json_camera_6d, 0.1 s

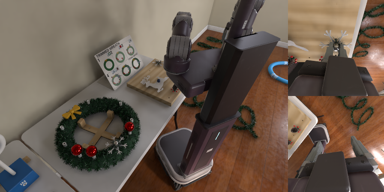R 638 -428 1288, 0 72 69, 92 -27 29, 94. L 270 -272 1442, -1 72 70, 69 -50 52, 20. Base. Camera 1652, 0 -72 -70
{"right": {"position": [0.638, -0.428, 1.288], "rotation": [-0.400, -0.638, 0.658, 0.916, -0.275, 0.291], "gripper": 0.094}, "left": {"position": [0.270, -0.272, 1.442], "rotation": [-0.720, -0.487, 0.495, 0.694, -0.497, 0.521], "gripper": 0.020}, "base": [0.000, 0.000, 0.000]}

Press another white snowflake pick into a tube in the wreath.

{"right": {"position": [0.638, -0.428, 1.288], "rotation": [-0.400, -0.639, 0.657, 0.916, -0.276, 0.290], "gripper": 0.094}, "left": {"position": [0.270, -0.288, 1.425], "rotation": [-0.720, -0.485, 0.496, 0.694, -0.495, 0.523], "gripper": 0.000}, "base": [0.000, 0.000, 0.000]}
